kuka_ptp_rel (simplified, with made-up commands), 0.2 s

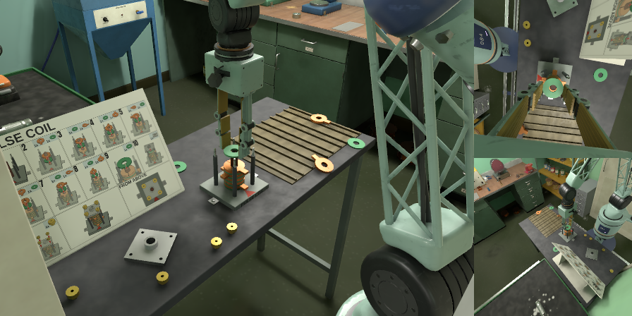R joints 26 15 123 0 42 -104, 534 -244 144, 0 0 -100, 98 -20 0, 56. Torso joints 15. Base. Camera 57 509 693, 44 -71 -55, -85 -53 0

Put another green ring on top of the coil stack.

PTP_REL {A1 -0.05, A2 0.24, A3 0.18, A4 0.00, A5 -0.42, A6 0.05}
GRIP(45.5)
